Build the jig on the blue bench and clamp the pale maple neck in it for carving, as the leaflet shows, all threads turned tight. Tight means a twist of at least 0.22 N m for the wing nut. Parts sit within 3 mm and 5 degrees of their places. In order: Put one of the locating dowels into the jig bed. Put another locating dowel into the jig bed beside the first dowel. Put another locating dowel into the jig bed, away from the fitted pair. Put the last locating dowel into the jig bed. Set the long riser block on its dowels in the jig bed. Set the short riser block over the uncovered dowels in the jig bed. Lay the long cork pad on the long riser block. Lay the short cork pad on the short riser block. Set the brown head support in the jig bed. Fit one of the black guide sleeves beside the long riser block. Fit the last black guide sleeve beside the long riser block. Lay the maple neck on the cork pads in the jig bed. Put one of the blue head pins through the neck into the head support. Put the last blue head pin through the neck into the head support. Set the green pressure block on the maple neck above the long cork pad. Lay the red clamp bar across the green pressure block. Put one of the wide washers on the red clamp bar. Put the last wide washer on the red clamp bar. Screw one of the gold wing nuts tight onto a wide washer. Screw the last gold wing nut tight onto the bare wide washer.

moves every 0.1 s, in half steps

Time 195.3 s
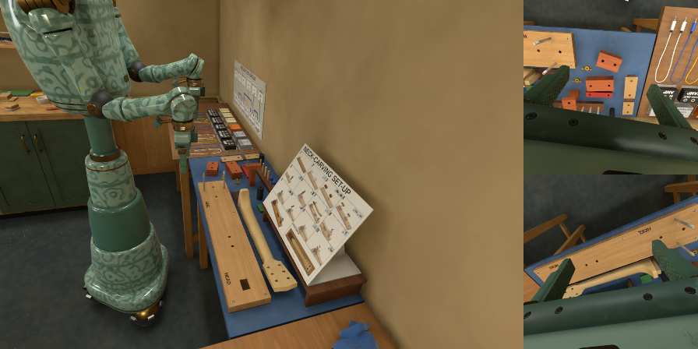C531 R441630473500600501486499599110e371587487 L431622579501600500486500599110e362583597

hold
Le503500510
Le508500527
Le511498535
hold
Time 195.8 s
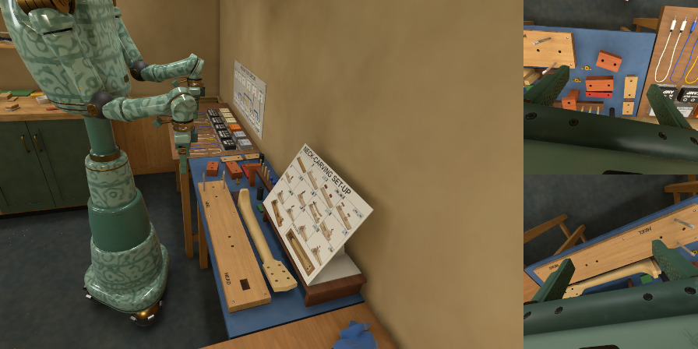C531 R442630473500600501486499599110e371587487 L431622579501600501486499599110e364583601

hold
hold
hold
L498498500 B501498500
B504494500
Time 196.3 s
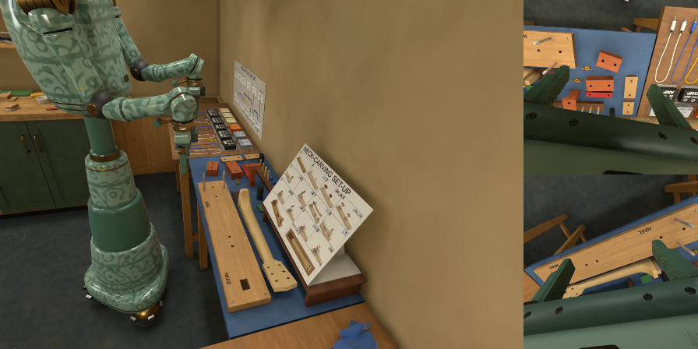C531 R442630473501600501486500599110e371587486 L431622579501600500486500599110e364583601

B508489499
B512484499
B515478498
B519474498
R500500498 B522470498
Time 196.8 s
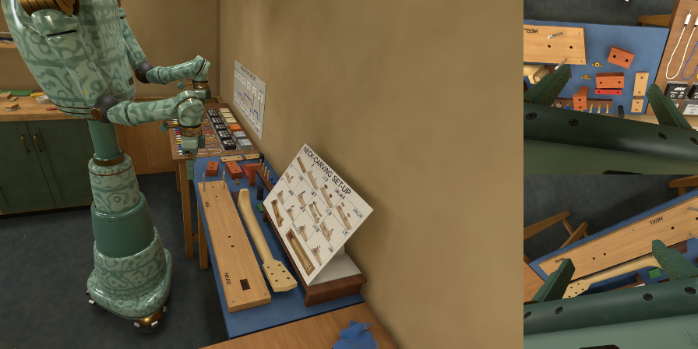C531 R450630463501600501486500599110e379587478 L440622569501600500487500599110e372583593

B524467498
B526463497
B527461497
B529458497
B530457497
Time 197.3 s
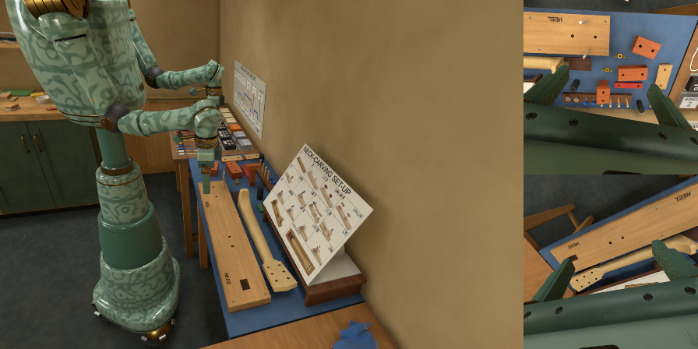C531 R466630444500600501487500599110e395587460 L457622549501600500488500599110e389583575

B531457497
B531457497
B530458497
B529459497
B528461497
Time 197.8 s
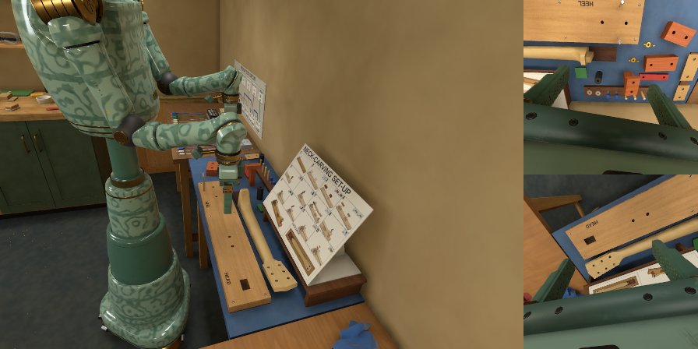C531 R484630422500600501488499599110e413587439 L476622528500600500489500599110e408583554

B526463498
B524466498
B521470498
B518474498
B515479498
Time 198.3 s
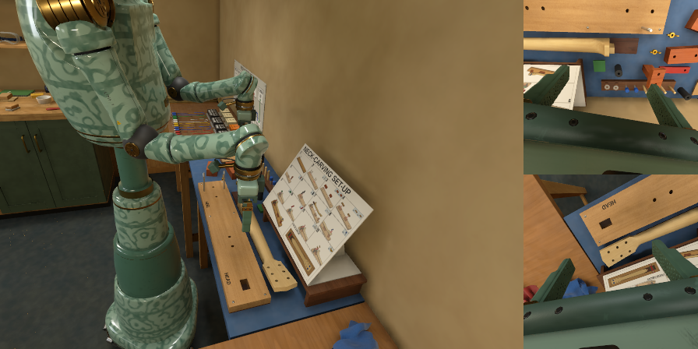C531 R497630407500600501489499599110e426587423 L490622512500600501490499599110e423583539

B512484499
B508489499
B504494500
hold
hold
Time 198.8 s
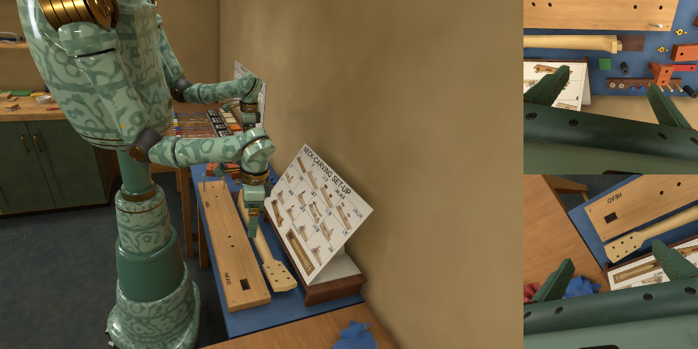C531 R500630403500600501489499599110e430587419 L493622509500600501490500599110e427583534

hold
L500500500
hold
hold
hold
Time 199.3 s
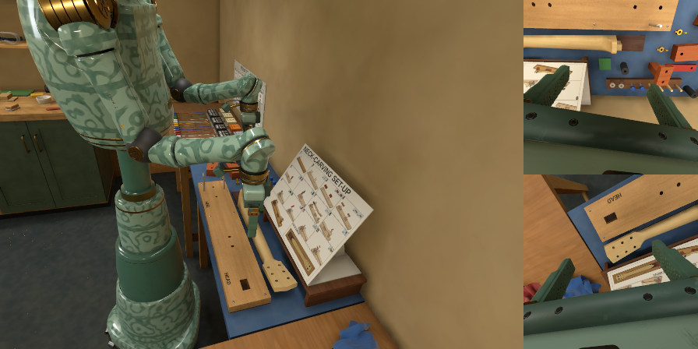C531 R500630403500600501489499599110e430587419 L493622509500600501490500599110e427583534

hold
R498484498500490500500 L504488514500504498460
R499466492500480500500 L514480528500512498460
R500440484500462500500 L528484554501522494460
R499420480500444500500 L540494577501530492460
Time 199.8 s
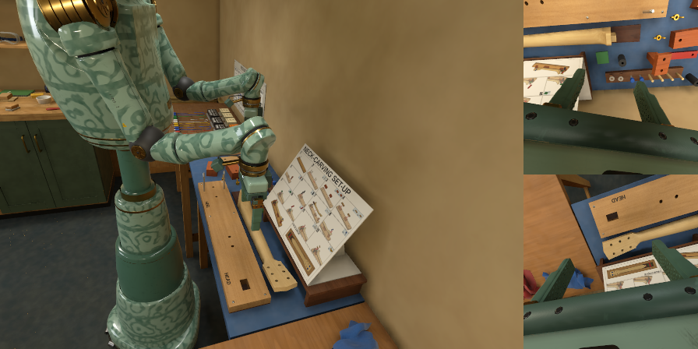C531 R500621400501600501469499595110e432587420 L497619517504600501501499600070e429582538

R500410476498432500500e551476545 L544500593499536492460
R500408474498428500500e578454590 L547500598499538490462
R498410474500426502500 L549500600498540488500
R495414477501424504500 L551500602496540488500
R494432473499424504500 L551498602497542490500
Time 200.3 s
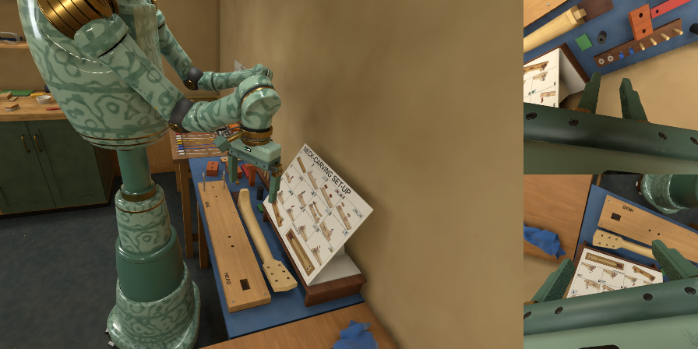C531 R500598394501600501417500556110e451574439 L510619543512599496536500593028e433577558

R494456471498424502500 L549498598497542490500
R495480468498424500500 L546498592497540490500
R496492470498424500500 L543498585495536491500
R496498472500428500500 L532500564495526493500
R498498474500434500500 L520500542497518494500
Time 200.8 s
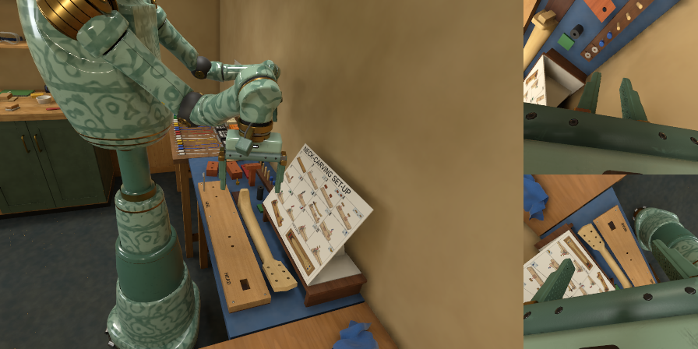C531 R499594386500600501400500492110e457568438 L521619564516598488562500578028e439568570

R499500480500450500500 L509500519
R498500486500468500500 L501498506
R497500494500484500500
R498498498
hold
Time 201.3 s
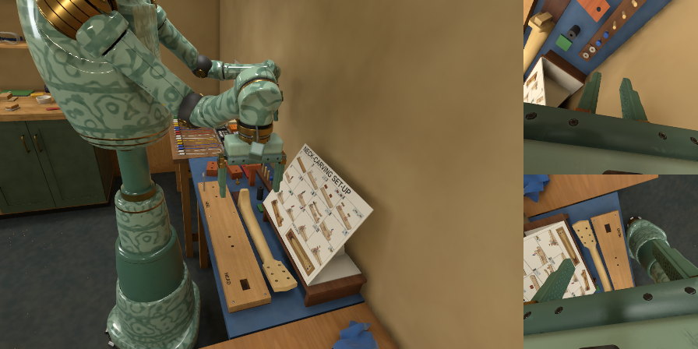C531 R499594384500600500404500471110e458568436 L521619566516598487564499577028e440567571

hold
R500500500 L500500498
R500504500e503500506 L500504498
R500512500e503506508 L500512498e500510500
R500522500e503516508 L500522500e500520502
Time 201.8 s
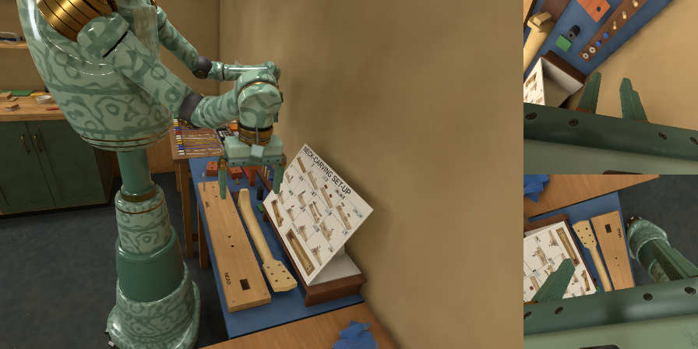C531 R499596384500600500404500472110e458569436 L522621565517598487564499577028e440568571

R498530500e503528506 L498530502e501530504
R498540500e503536506 L498538500e500540502
R500548500e501542504 L498546500e500542502
R500552498e498546502 L500552500e500542500
R498548498e498544502 L500550500e500542500
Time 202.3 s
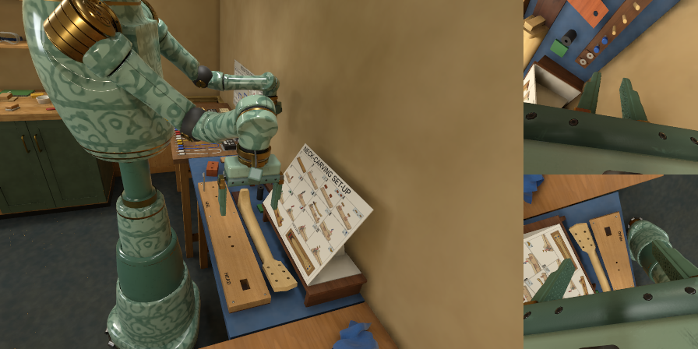C531 R499608384500600500404500472110e458578437 L522633565516598487564499577028e440577571

R498544500e501542504 L500544498e500542500
R500542500e501540504 L498542500e500542502
R500538500e503538504 L498538500e500542502
R500540500e503540504 L498540500e500540502
R498540500e503540504 L500540500e500540502
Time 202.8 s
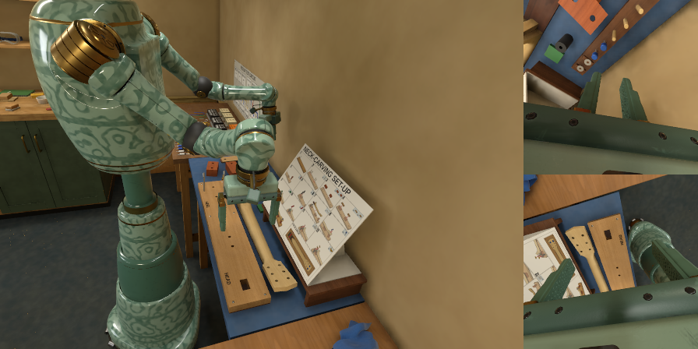C531 R499619384500600500404500472110e459589438 L521644565516598487564499577028e440589571

R498542500e501542504 L500542500e500542502
R500540500e503540504 L500540500e500542502
R500538500e505538503 L498540500e500542502
R500540500e503540504 L498540500e500542502
R498540500e503540504 L498540500e500542502
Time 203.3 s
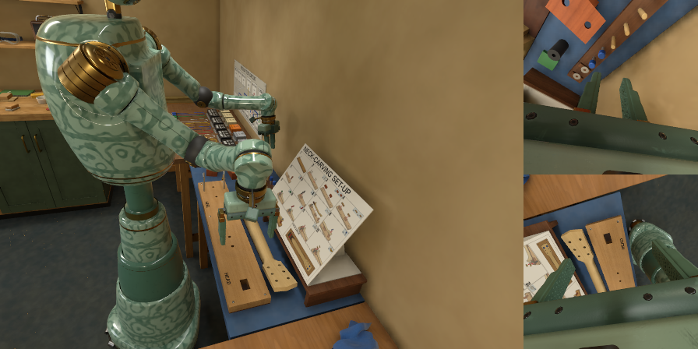C531 R499630384500600500404500472110e460600439 L521655565516598487564499577028e440600572

R498542500e501542504 L500542500e500542502
R498540500e503540504 L500540500e501542504
R500542500e505540503 L500540500e501542504
R500540500e505540503 L500540500e501542504
R500542500e502542502 L498542500e500544502
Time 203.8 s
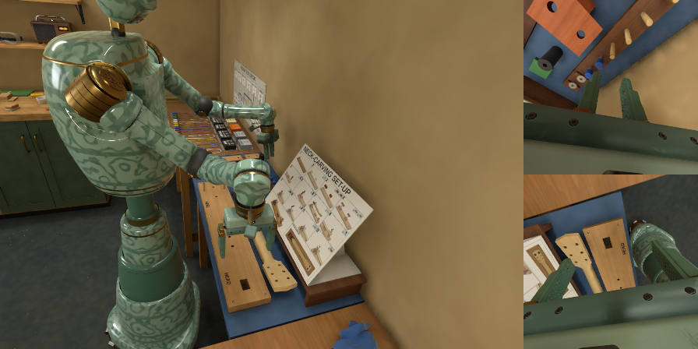C531 R499641384500600500404500472110e460610440 L522666566516598487564499577028e440611573

R498540498e505540503 L498540500e501544504
R498542498e505540503 L498542498e501544504
R500540500e505540503 L500542500e501542504
R500540500e505540505 L500540500e501542504
R500536500e507538505 L500536500e501542508
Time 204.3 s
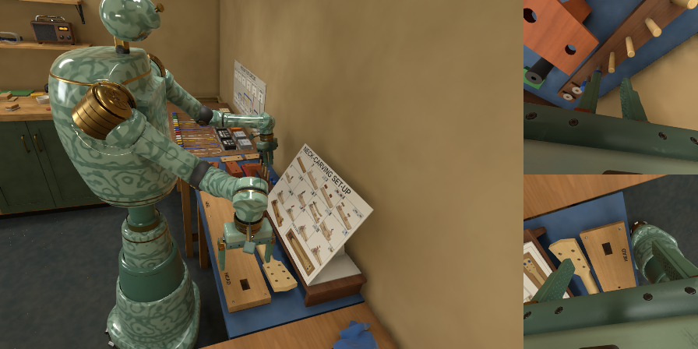C531 R499652384500600500404500472110e461621440 L522677565516598487564499577028e440622574

R498532500e511534506 L498530500e501542510
R498522500e511524506 L498522500e501532508
R500512500e507512505 L500510500e501516506
R500502500
hold
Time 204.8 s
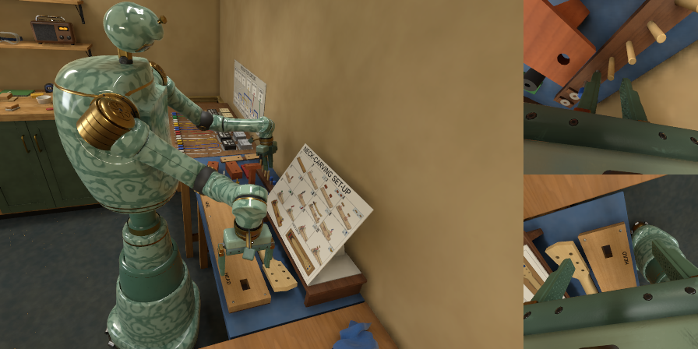C531 R499656384500600500404500472110e464626442 L522681565516598488564499577028e440629576

hold
hold
hold
R498492500
R498480500
R500462500
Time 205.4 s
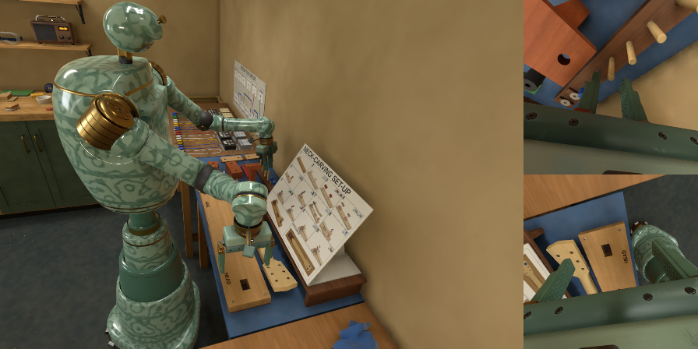C531 R499653384500600500404500472110e464625442 L521681565516598487564499577028e440629575

R500452500
R500458500
R498472500
R498486500
hold
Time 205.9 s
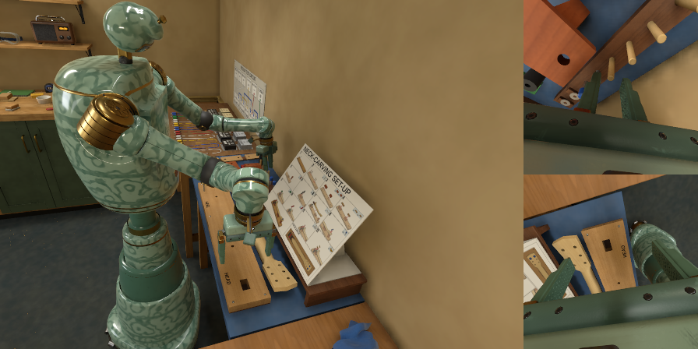C531 R499645384500600500404500472110e469619443 L521681565516598487564499577028e440629575

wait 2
R500498498
R499494492496504499500
R499488482492508497500
R500478470485514494500
R502466459479520493500e495518477
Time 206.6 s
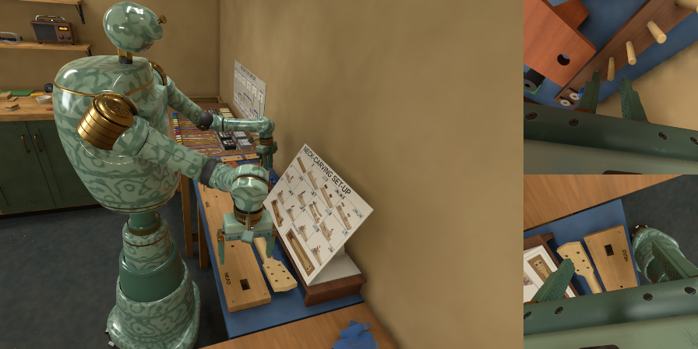C531 R499643380502600494403500477110e469620442 L521681565516598487564499577028e440629575

R504456455472524490500e491526469
R505448451467526485500e486532462
R507438452463528481500e483536456
R510430458460528476500e478538449
R513426468457526472500e472540446
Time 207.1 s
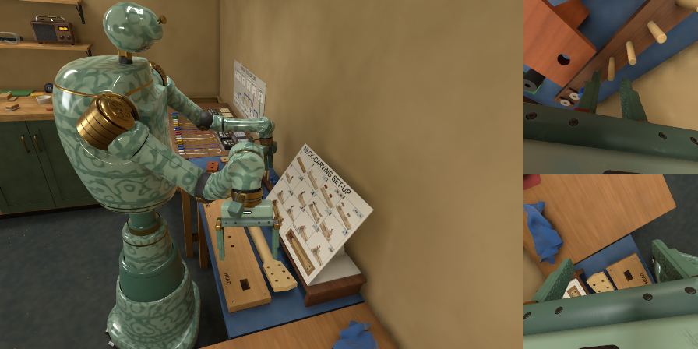C531 R501628369511592463401512500110e465628431 L521681565516598487564499577028e440629576

R518424483455522468500e467542440
R523428505456516464500e460542435
R538434527461504457500e456540423
R568442551473480451500e458528403
R593460569491454455500e468510391
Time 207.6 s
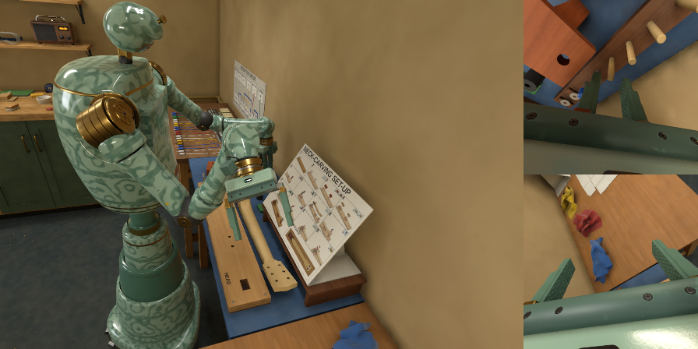C531 R510610372537566434411546497110e455637412 L521681566516598487564499577028e440629575

R592482579508440469500e478492390
R574508578516440488500e482480393
R548536568519444507500e480472394
R523566549520454525500e474466395
R496588527520464538500e469458397
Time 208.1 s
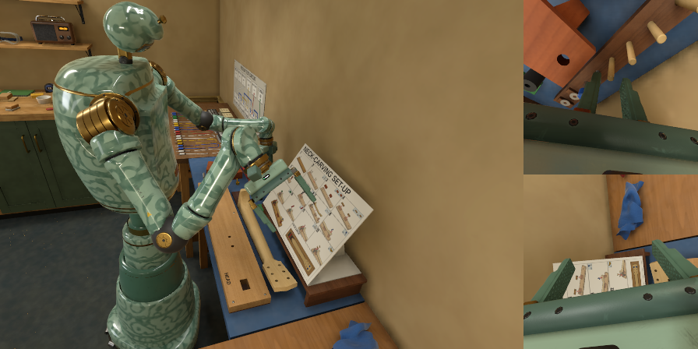C531 R527615390564569467424554464110e450632385 L521681566516598487564499577028e440629575

R473594508521474545500e465452402
R453590495521484549500e467448410
R441580486521492549500e468444422
R435566481521500547500e470444432
R432550478519504544500e474446443
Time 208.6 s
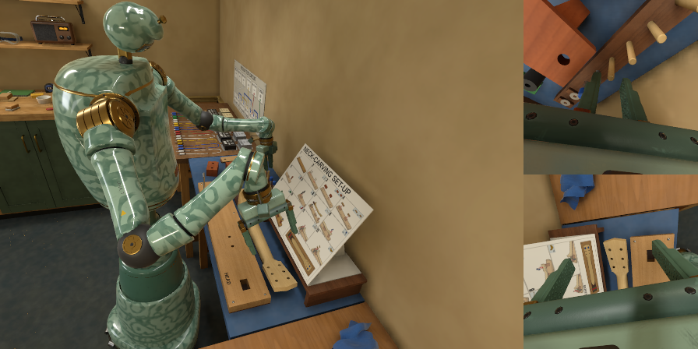C531 R515638389532594488411525461110e441619363 L521681565516598487564499577028e440629576

R434538477518508540500e475450453
R442526478515510534500e480456462
R451516481512510529500e484462470
R462510487509508521500
R475506492506506515500
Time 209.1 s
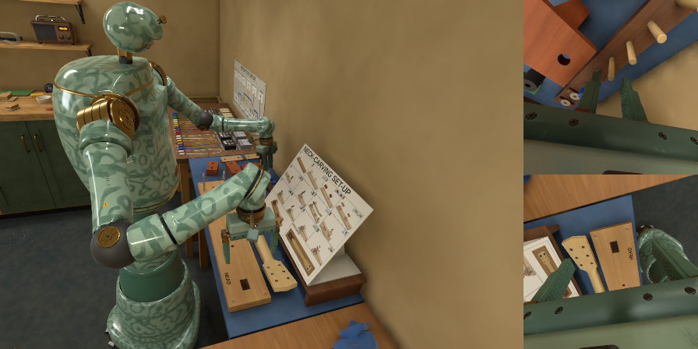C531 R501645384504600499405503470110e436609354 L521681565516598487564499577028e440629575

R485502496503504508500
hold
hold
R500508500 L500488500
R500522500 L500476500
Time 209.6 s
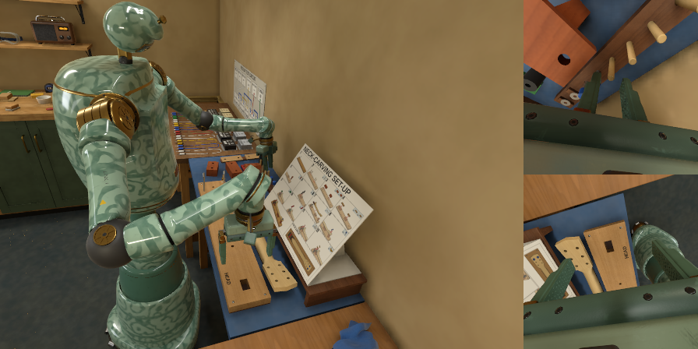C531 R499646384500600500404500472110e435608353 L521680565516598487564499577028e440629576

R500538498500500502500 L500474500
R498548498 L500482500
R498542500 L500496498
R498528500 L500512498
R500514500 L500522500
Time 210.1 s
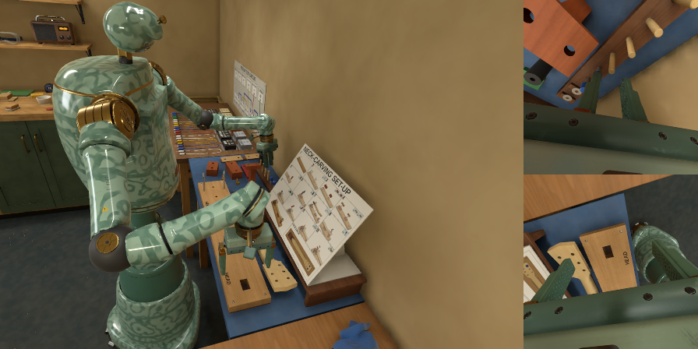C531 R499656384499600500404499472110e433614356 L522678565516598488564499577028e440628576

L500524500
L498516500
L498506500
hold
hold
hold
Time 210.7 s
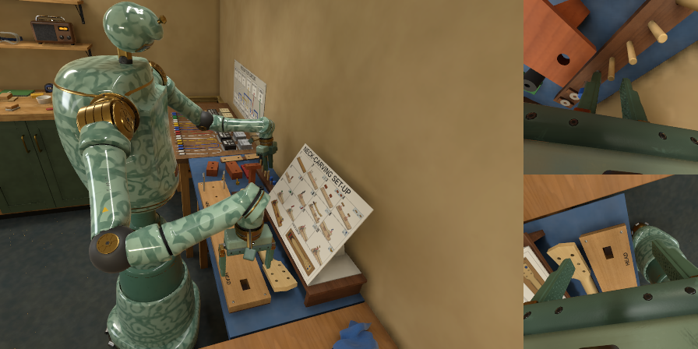C531 R499656384499600500404500472110e433615356 L522681565516598488564499577028e440629575

L500506500
L502514498
L502524498
L502530500
L500528500
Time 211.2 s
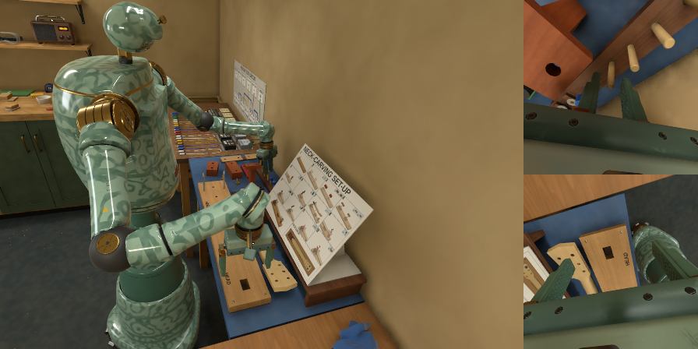C531 R499656384499600500404500472110e433615356 L522687565516598487564499577028e441629574

L498520500
L498510500
L498504500500502500472
L500502500
hold
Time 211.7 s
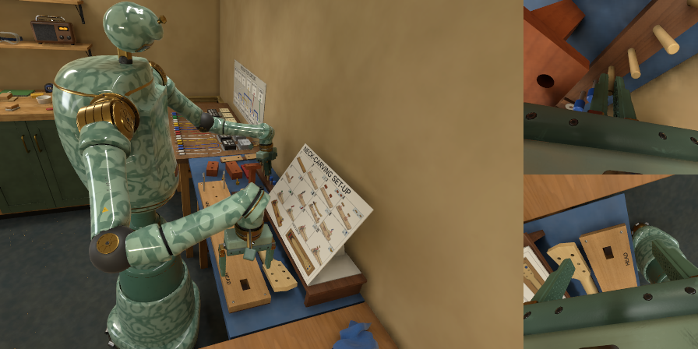C531 R499656384499600500404500472110e433615356 L522689565516598487565499576009e441630573

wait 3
L500496500
L500482500
L500464498
L497436492
L493416481
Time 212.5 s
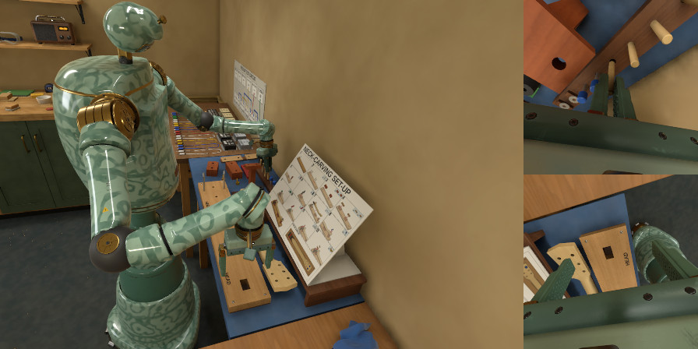C531 R499656384499600500404500472110e433615356 L522682564517598487565499576009e441629575

L487410455500502500500
L479418426500506500500
L472444403500508500500
L468472390498508502500
L465492384498508502500
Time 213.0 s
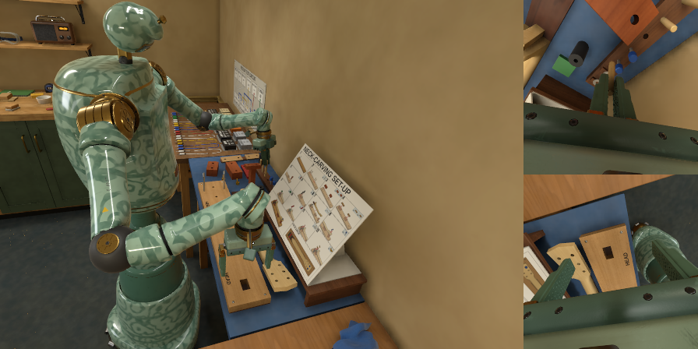C531 R499656383499600500404500472110e433615356 L516665545517598487568498573009e441629574

L465498382498508502500
L465500384500508500500e507520450
L467498386500510500500e508518446
L465498384500510500500e512514442
L465498384500508500500e513512439
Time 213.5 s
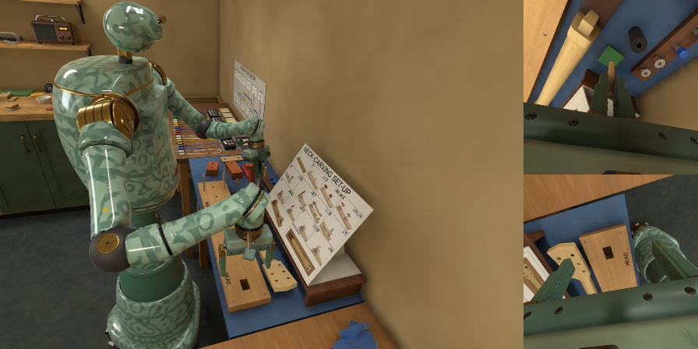C531 R499656384499600500404500472110e433615356 L507665514515598486574498568009e443634561

L467500386498508500500e513510435
L467500386498508500500e513506433
L465498386500508500500e512504430
L465498386500508500500e509502426
L465498386500508500500e507498422
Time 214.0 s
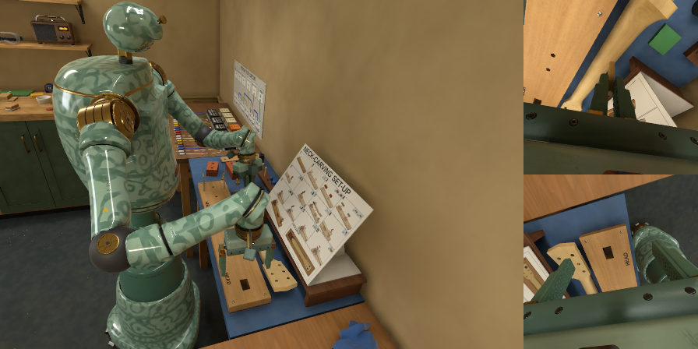C531 R499656384499600500404499472110e433615356 L499665484514598485578499562009e446635543

L467500388500508500500e505494421
L467510388500508500500
L465526388498508500500
L466550392498508498500
L469568401498508498500e500482443
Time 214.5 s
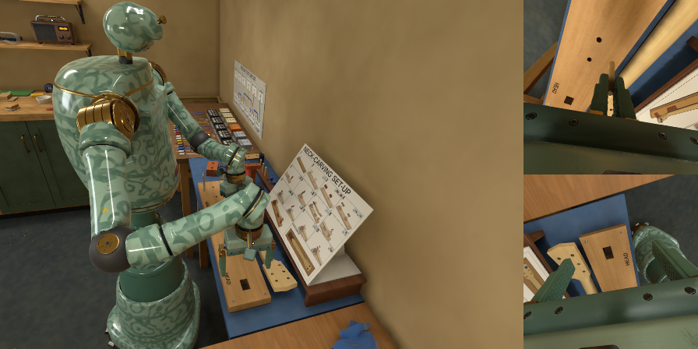C531 R499656383499600500404500472110e433615356 L490671454512598484582499557009e446633522

L477562427e513474464
L487544455498504498500e515478482
L495522480498502500500e509490493
hold
L500500502
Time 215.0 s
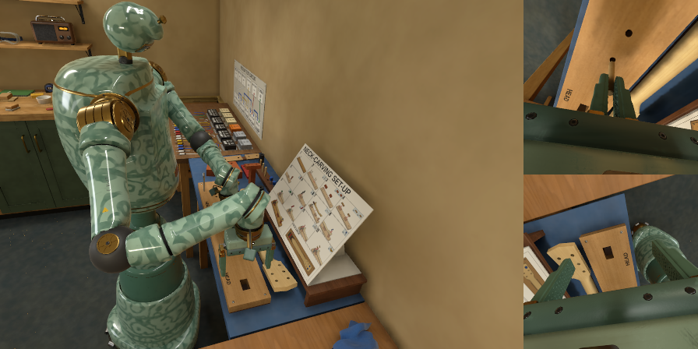C531 R499656384499600500404500472110e433615356 L487681443512598483584499554009e448629516

hold
hold
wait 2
L498504500
L498508500
L500510500498500500500
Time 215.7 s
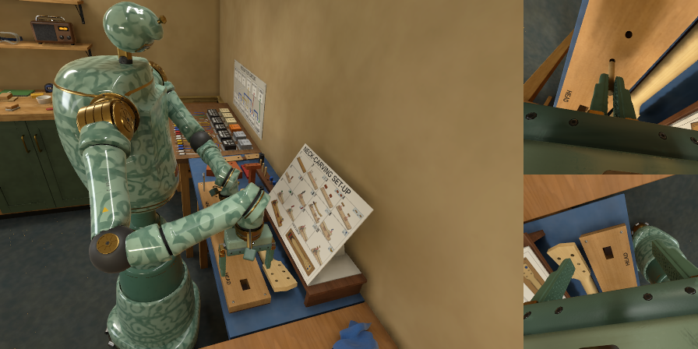C531 R499656383499600500404500472110e433615356 L487682443512598483584499554009e448629516

L500508500
L500508502
L498508502
L498510500
L500512500
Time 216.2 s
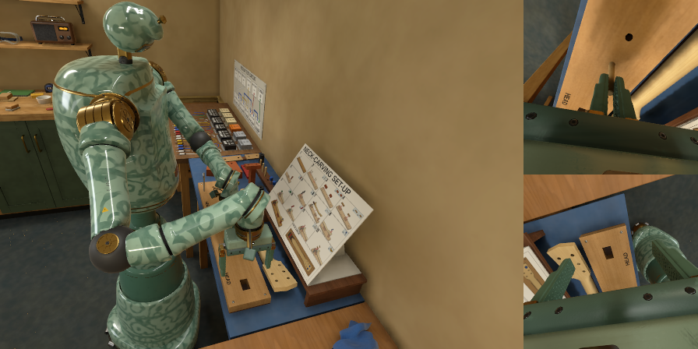C531 R499656384499600500404500472110e433615356 L487684443512598483584499554009e447630517

L500510500e506494501
L500510500e508492503
L500508500e508492503
L500508500e507496503
L500508500
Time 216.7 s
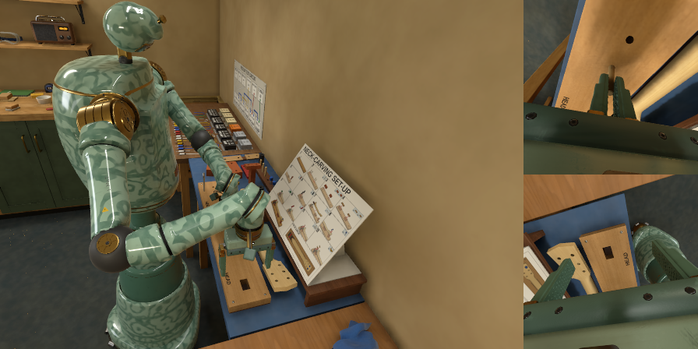C531 R499656384499600500404500472110e433615356 L487687443512598483584500554009e449628517

L500510500
L500510500
L498510500
L498510500
hold
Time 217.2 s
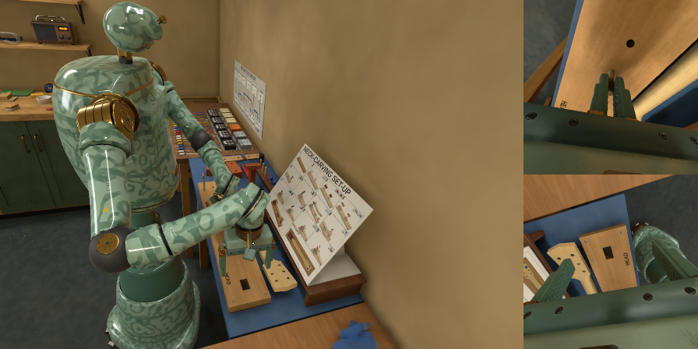C531 R499656384499600500404500472110e433615356 L487690443512598483584499554009e448629517

L500504500
hold
hold
L500500500
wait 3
L500500500500500500513
hold
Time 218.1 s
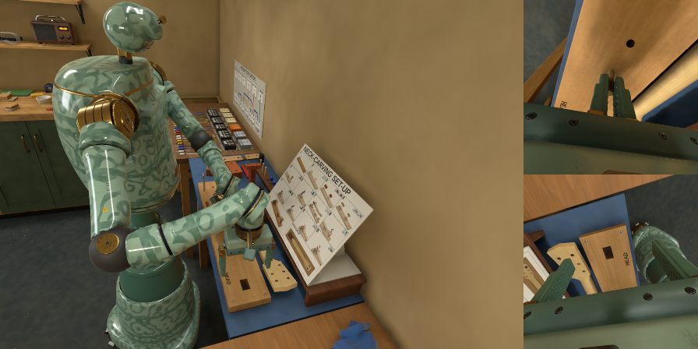C531 R499656384499600500404500472110e433615356 L487690443512598483584500554020e448629517

hold
hold
hold
hold
hold
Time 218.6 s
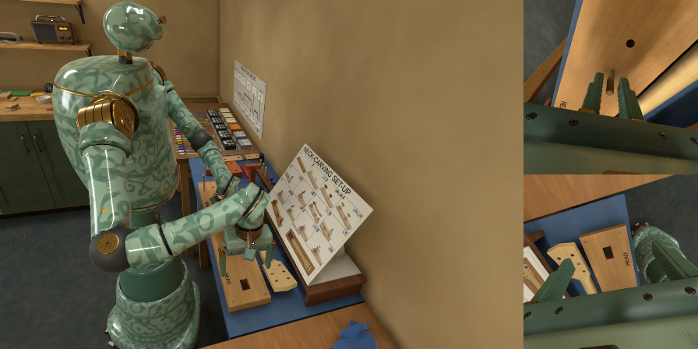C531 R499656383499600500404500472110e433615356 L487690443512598483584500554022e448629516

L498486500
L498470500
L501444504
L501420510
L507420531502500502500
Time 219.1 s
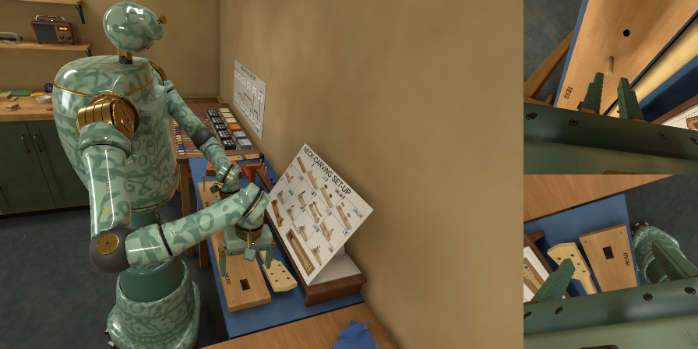C531 R499656383499600500404500472110e433615356 L487677444512598482584500554022e450627519

L514436555502500502506
L522462584504498501500
L526486607505498503500
L528500619505500505500
L528502621507500503500
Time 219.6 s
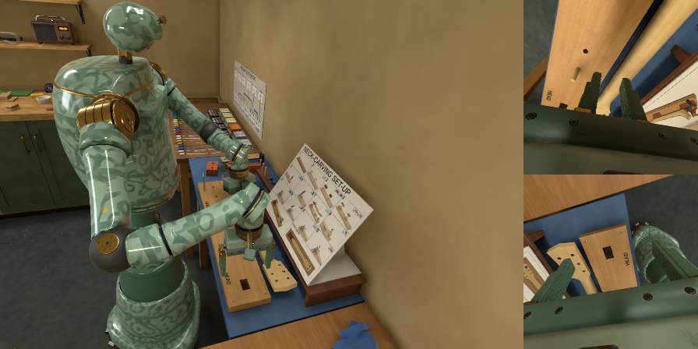C531 R499656384499600500404500472110e433615356 L493670469510598486584500555028e454628537

L530500619507500503500
L530500619505498503500
L528502621505498503500
L528502619507500503500
L527500617507500503500
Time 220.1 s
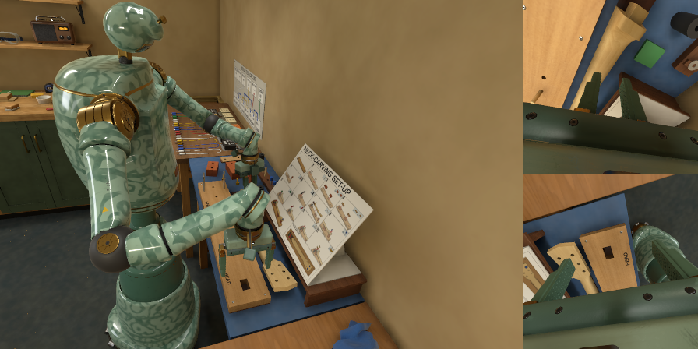C531 R499656384499600500404500472110e433615356 L501670500508599490584499555028e452626559

L530500619507498503500
L529500617505498503500
L527500617505498503500
L528500619505498503500e483486547
L528500619507500503500
